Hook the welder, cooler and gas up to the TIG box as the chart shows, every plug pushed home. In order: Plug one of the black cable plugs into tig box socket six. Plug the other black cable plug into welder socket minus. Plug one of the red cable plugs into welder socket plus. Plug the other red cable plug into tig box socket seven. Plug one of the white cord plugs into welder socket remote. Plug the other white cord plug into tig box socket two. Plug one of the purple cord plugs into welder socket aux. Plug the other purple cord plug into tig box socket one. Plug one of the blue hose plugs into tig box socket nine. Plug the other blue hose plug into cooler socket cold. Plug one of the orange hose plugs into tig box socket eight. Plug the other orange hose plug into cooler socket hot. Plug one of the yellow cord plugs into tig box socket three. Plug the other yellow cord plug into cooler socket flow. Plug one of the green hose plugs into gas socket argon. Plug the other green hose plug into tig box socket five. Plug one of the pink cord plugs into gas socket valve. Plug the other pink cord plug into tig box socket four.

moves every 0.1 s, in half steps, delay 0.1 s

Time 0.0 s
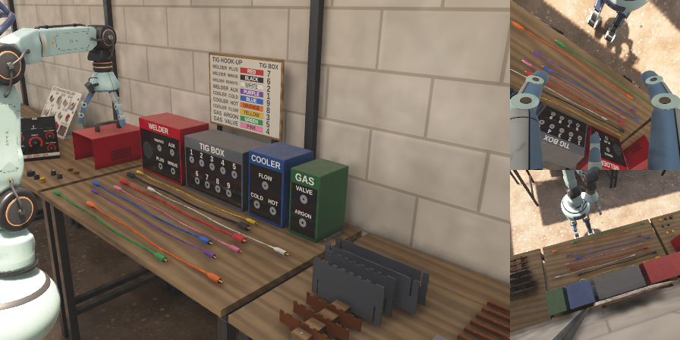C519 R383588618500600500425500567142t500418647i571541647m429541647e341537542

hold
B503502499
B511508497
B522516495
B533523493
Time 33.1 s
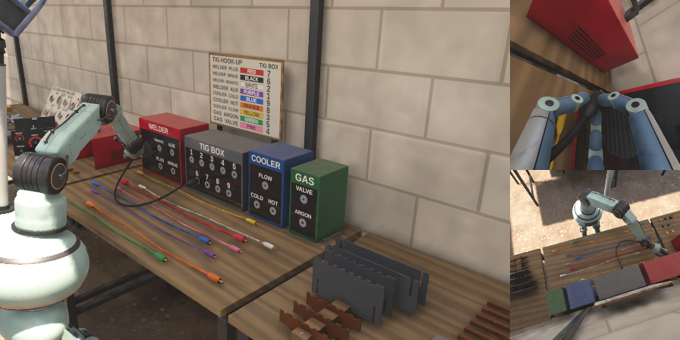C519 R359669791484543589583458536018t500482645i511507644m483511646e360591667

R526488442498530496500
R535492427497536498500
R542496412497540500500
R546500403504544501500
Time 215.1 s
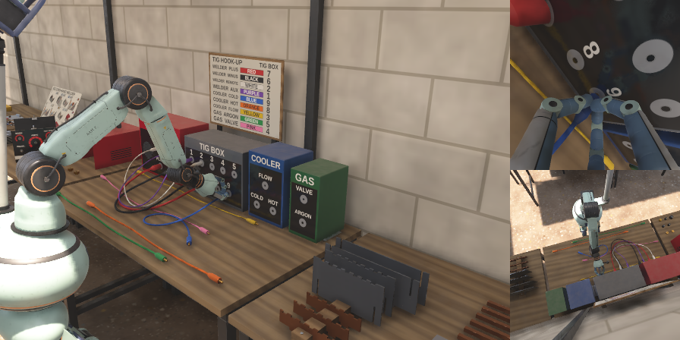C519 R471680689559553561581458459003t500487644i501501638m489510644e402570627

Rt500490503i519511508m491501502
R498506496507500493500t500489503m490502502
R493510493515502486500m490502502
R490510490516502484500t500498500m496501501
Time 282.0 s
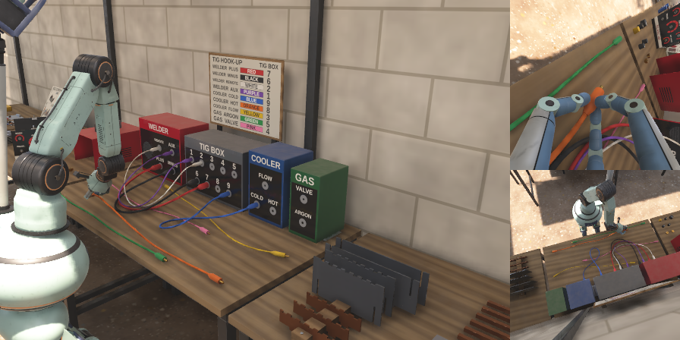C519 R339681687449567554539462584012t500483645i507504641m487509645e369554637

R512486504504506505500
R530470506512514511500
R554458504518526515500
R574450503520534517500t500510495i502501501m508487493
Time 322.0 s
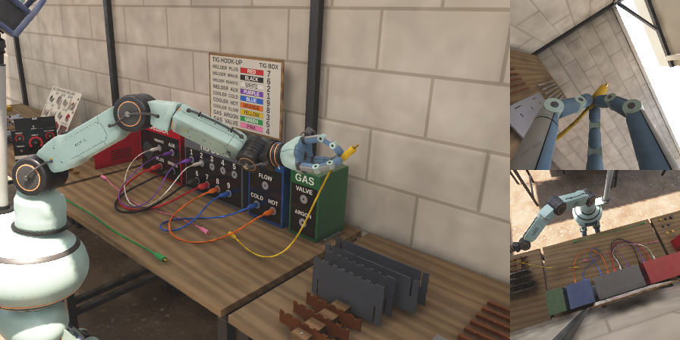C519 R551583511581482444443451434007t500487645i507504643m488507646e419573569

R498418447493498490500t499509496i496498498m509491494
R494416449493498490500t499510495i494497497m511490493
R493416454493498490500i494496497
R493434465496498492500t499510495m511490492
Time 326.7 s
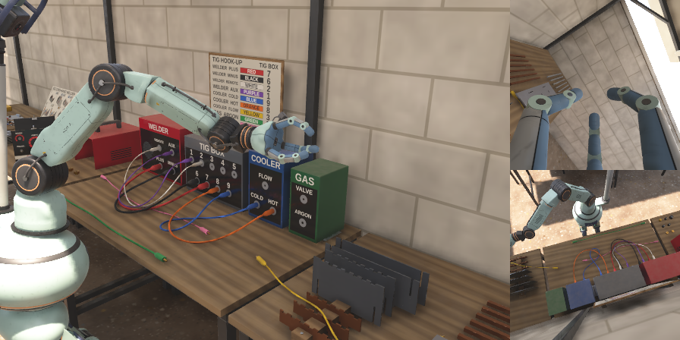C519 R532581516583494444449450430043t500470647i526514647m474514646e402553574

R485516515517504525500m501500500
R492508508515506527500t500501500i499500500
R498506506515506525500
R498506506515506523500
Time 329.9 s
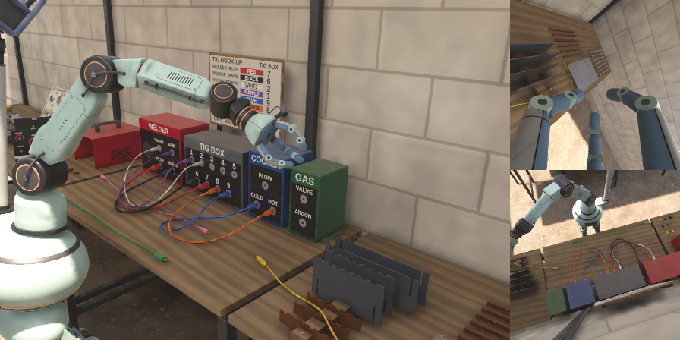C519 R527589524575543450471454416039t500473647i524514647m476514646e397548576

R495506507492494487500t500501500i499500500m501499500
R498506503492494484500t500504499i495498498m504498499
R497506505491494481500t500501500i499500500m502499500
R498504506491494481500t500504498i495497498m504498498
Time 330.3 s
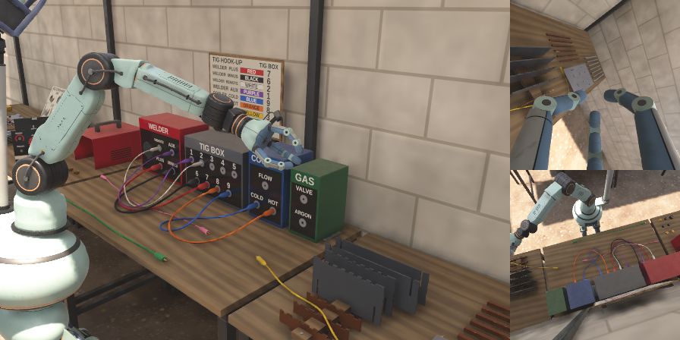C519 R526591526580534451470452418031t500477646i520512646m479512646e394546577

R500504507493492483500t500499501i501500501m499501501
R499506509492490484500m500500501
R497506508493486485500t500498501i502501501
R495508511494480484500
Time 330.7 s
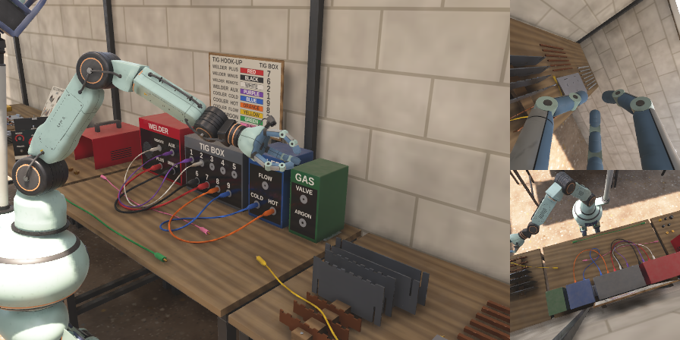C519 R526592527586521454468450419028t500478647i519511646m480511646e394546578

R494512515496474482500
R492522526497468480500
R487532535496460482500
R483534542500454497500
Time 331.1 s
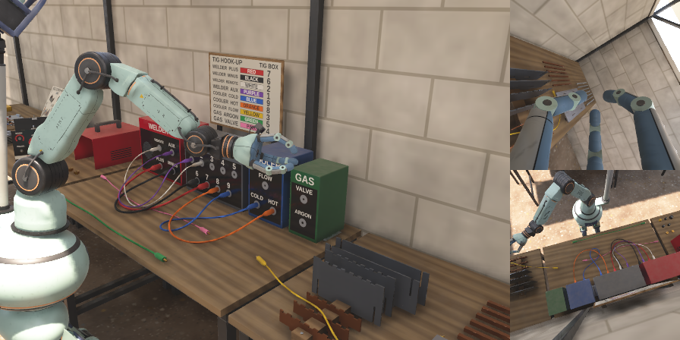C519 R524595531595507469477451416029t500478647i520511647m481511647e394546575

R482532543503452517500
R482528539502456528500
R485528536500458532500
R487526532497460535500
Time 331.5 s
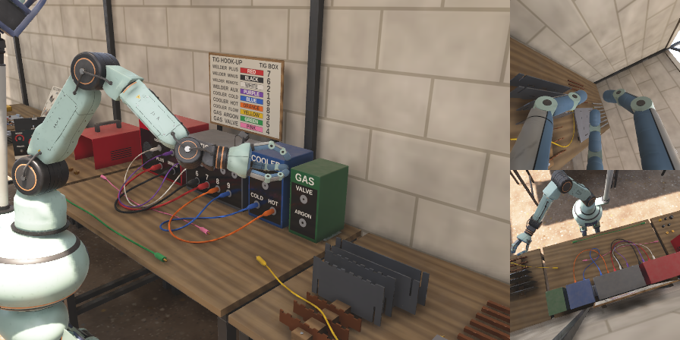C519 R520602540599515502509451413029t500477647i520511647m481511647e392545571

R487526532495462535500
R487526532490462535500
R486528534489460534500
R486530534486458530500
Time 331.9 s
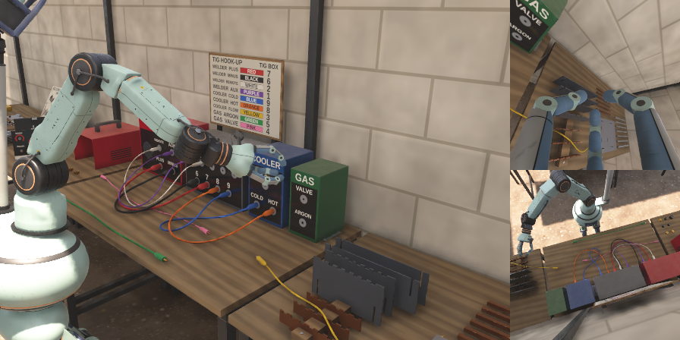C519 R517608549588540528545454423029t500477647i520511647m481511647e393546568

R483534537487456525500
R484536540489454519500
R482538543491450513500
R482538543494448508500
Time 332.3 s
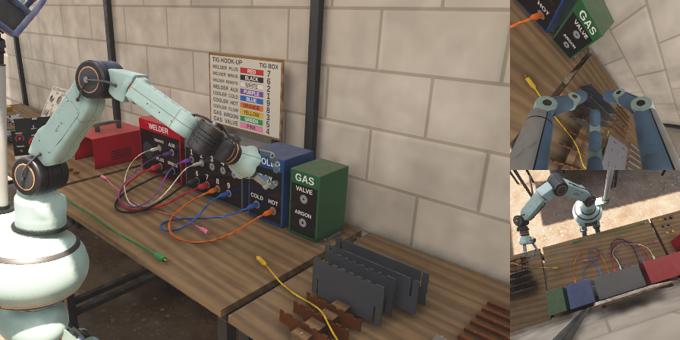C519 R513616557566558548575459447029t500477647i520511647m481511647e399551564

R483538544497448505500
R484538547495448504500
R484538547495448504500
R484538547495450504500
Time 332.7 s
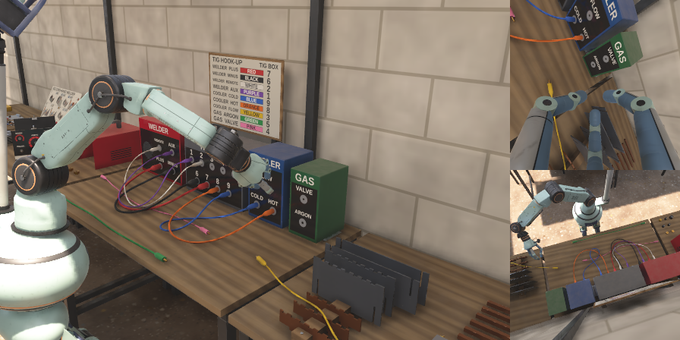C519 R509625568540564566591462483029t500477647i520511647m481511647e408560561

R484540547494450501500
R484538547494450501500
R483538549494448501500
R484540547493450500500
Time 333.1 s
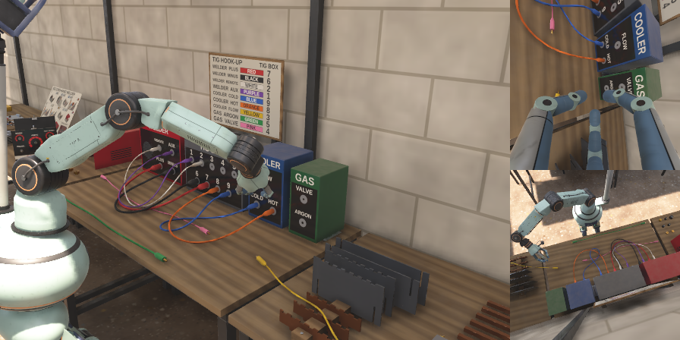C519 R504634579511568573591463520029t500477647i520511647m481511647e417572562

R485540548493450500500
R484538550494450498500
R483538549494450498500
R488528538496462499500
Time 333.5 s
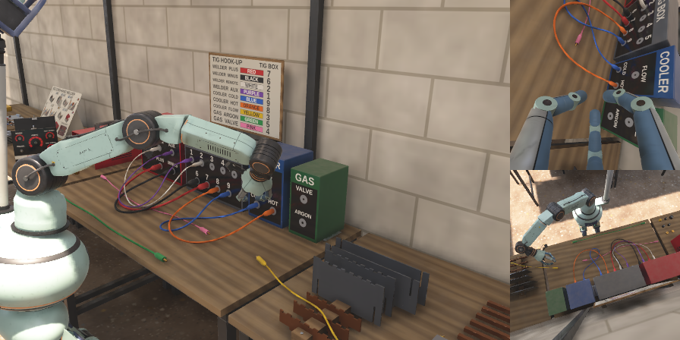C519 R500643590484572567576465556029t500477647i520511647m481511647e426586567

R493520524498476499500
R495510511498488499500
hold
hold
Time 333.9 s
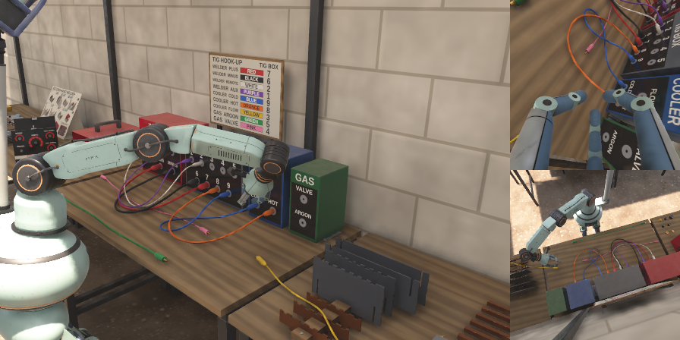C519 R497648596471574560562466571029t500477647i520511647m481511647e429595571

hold
hold
B500498500
B500494500
B500488499
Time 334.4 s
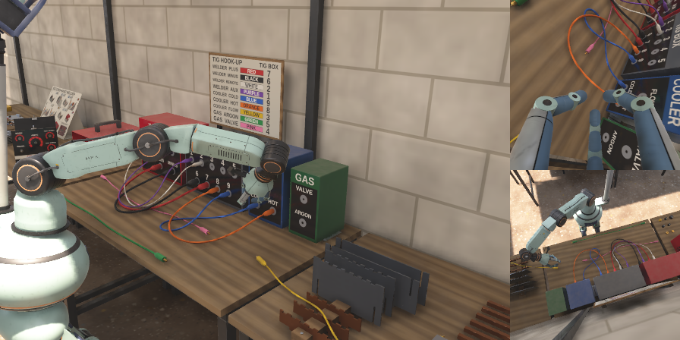C519 R497648596471574560562466571029t500477647i520511647m481511647e430595570

B500481498
B500475498
B500471498
B500468498
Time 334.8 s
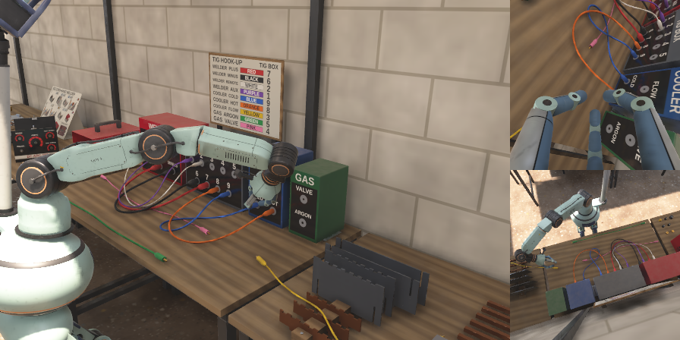C519 R504648589471574561562466571029t500477647i520511647m481511647e435595565

B500467498
B500466498
B501467498
B501469498
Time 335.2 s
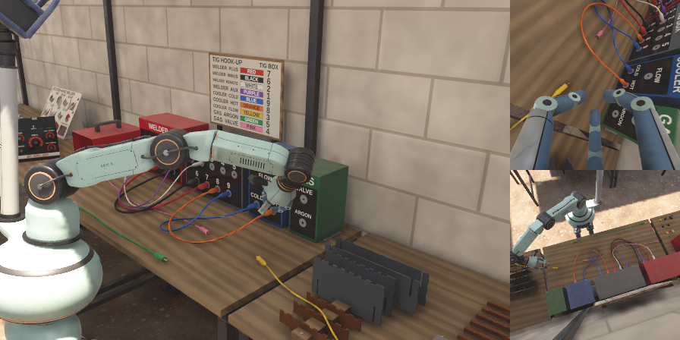C519 R514648577472574561563466570029t500477647i520511647m481511647e445595554

B500473498
B500478499
B500484499
B500490499
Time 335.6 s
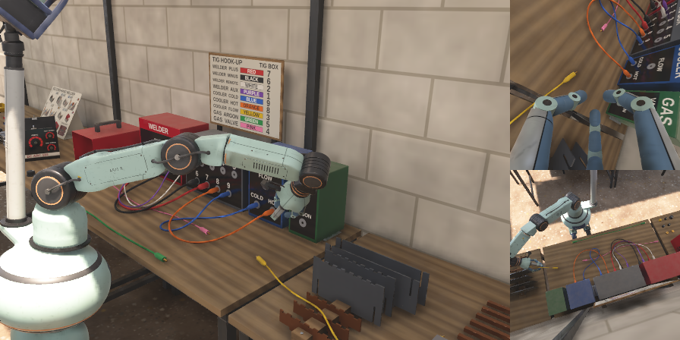C519 R523648568472574561563466570029t500477647i520511647m481511647e454595545

hold
hold
R497502501 B500500500
R489520495
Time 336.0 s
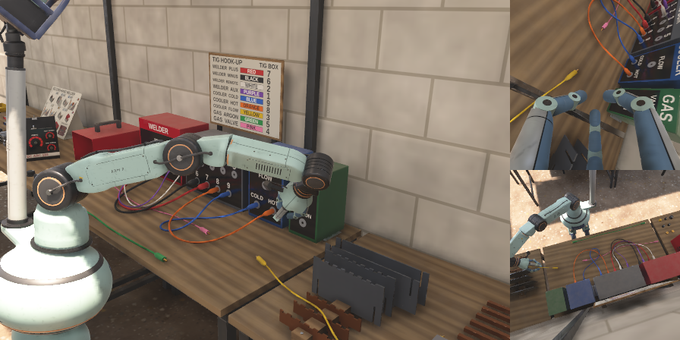C519 R524648567472574561563466570029t500477647i520511647m481511647e456595543

R482542488500498500500
R474568485
R471590485
R476602489500498500500
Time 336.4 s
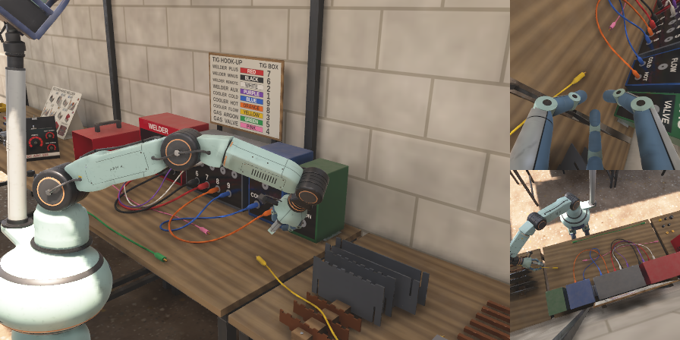C519 R519660564472574561563466570029t500477647i520511647m481511647e454592543

R484600492
R493578495
R497550498
R500524500
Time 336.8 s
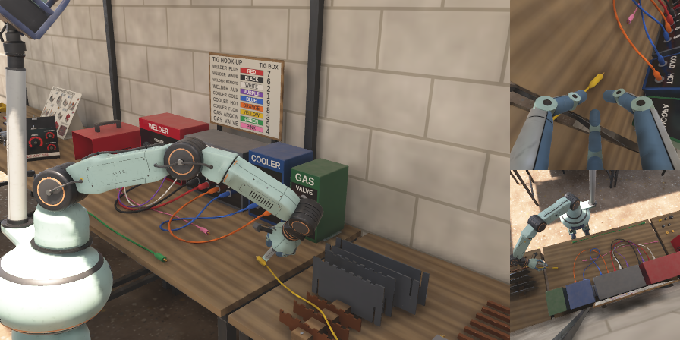C519 R517679563471574561562466571029t500477647i520511647m481511647e456598542

hold
hold
hold
hold
R493506514
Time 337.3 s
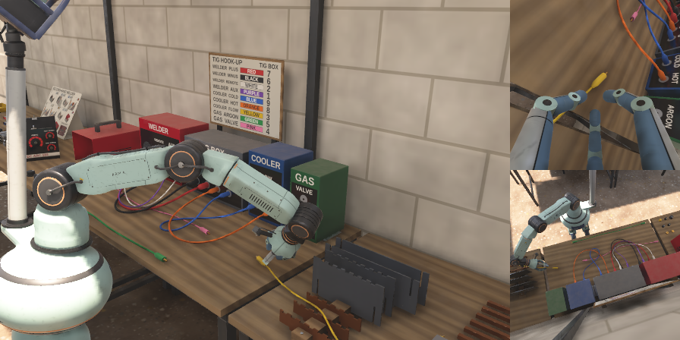C519 R517681563471574560562467571029t500477647i520511647m481511647e457599542

R486512531
R480522544
R477532547
R484538538
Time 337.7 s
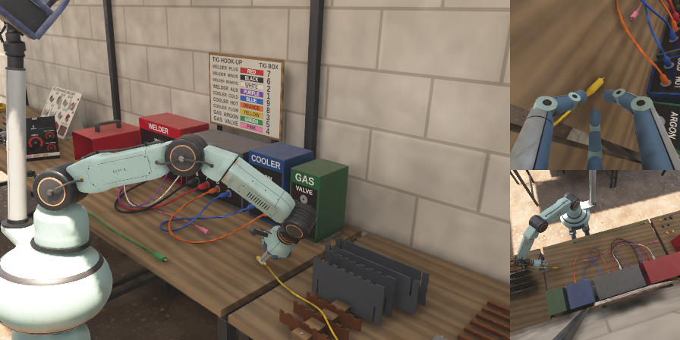C519 R513685570471574560562467571029t500477647i520511647m481511647e456596545

R491542520
R496536509
R499524504
R499512502
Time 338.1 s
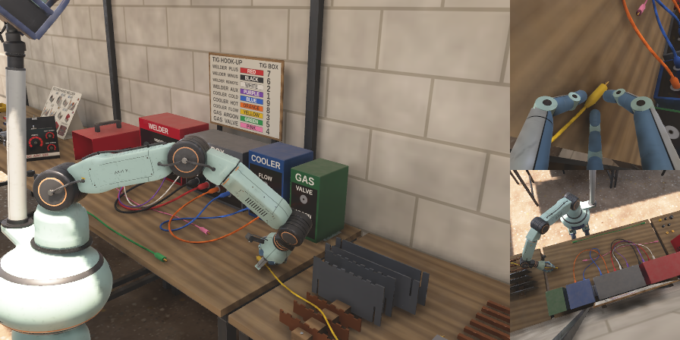C519 R511693574471574560562467571029t500477647i520511647m481511647e457598548

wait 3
Rm499500500
Rt500498501
hold
hold
R500504500
R500508500
Rt500497501
hold
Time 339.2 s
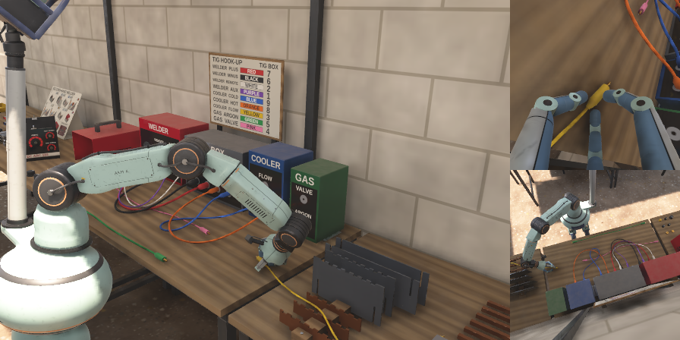C519 R511694574471574560562467571028t500479646i520511647m481512646e457599548

hold
R501510503t500510501i490494500m509494500
R499512504
R499512504t500501500i497499499m502498499
R499510504t500503498i492495495m507494496
